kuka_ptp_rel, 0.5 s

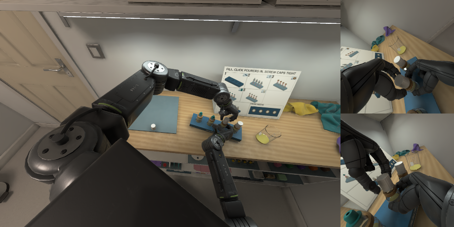R joints 15 -1 -42 83 -54 -60 144, 579 -2 908, 80 40 -45, 45 -89 0, 29, tips 12 18 104, 19 59 105, 5 59 105, -8 36 47, -18 35 43. L joints 83 22 -104 77 87 -36 -1, 588 5 961, 0 2 -100, -56 83 2, 33, tips 13 -16 104, 20 -63 106, 5 -61 105, -9 -35 50, -19 -35 45. Torso joints 813. Base. Head 36 52. Camera 115 45 1476, 50 36 -79, 59 -81 0

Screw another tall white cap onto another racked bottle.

R: PTP_REL {A1 0.01, A2 0.00, A3 0.02, A4 0.08, A5 0.06, A6 -0.04, A7 -0.10}
R: GRIP(14.0)
L: PTP_REL {A1 -3.07, A2 -7.39, A3 3.91, A4 3.00, A5 -27.52, A6 -33.15, A7 63.44}
L: GRIP(32.6)
L: SET_index({index_x 0.0, index_y 1.9, index_z -0.8})
L: SET_middle({middle_x 1.0, middle_y -0.4, middle_z 0.7})
L: SET_ring({ring_x 0.3, ring_y 1.1, ring_z 5.4})
L: SET_little({little_x 0.9, little_y 0.7, little_z 1.9})
